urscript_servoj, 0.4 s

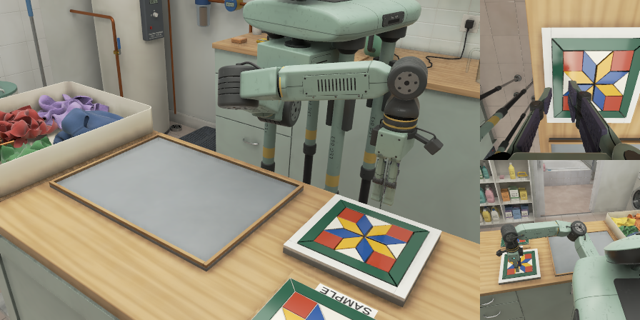R joints -18 114 -78 92 -65 100 15, 408 468 97, 0 0 -100, 99 16 0, 29. Torso joints 574. Base. Camera 1187 822 576, -62 -64 -46, -72 69 1
servoj([-0.3132, 1.9949, -1.3688, 1.5995, -1.1309, 1.7393, 0.2600])
rq_move(194)
set_torso([0.574])
set_base([0.000, 0.000, 0.0000])

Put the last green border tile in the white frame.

servoj([-0.4717, 2.0966, -1.3755, 1.2056, -1.1200, 1.9138, 0.0751])
rq_move(98)
set_base([0.000, 0.000, -0.0001])
